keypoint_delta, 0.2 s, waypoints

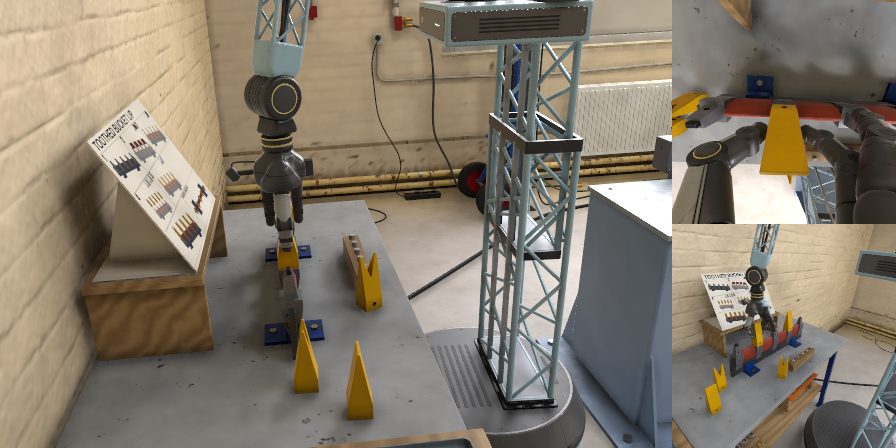R -122 465 1109, 1 100 1, -11 -1 99, 39, tips 0 -32 175, 30 96 176, 0 30 178, -30 98 176. Camera 660, -2 37 93, 100 4 0

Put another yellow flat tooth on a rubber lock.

R500502501501500495501500504t500499500i500499500m500501499r500500500
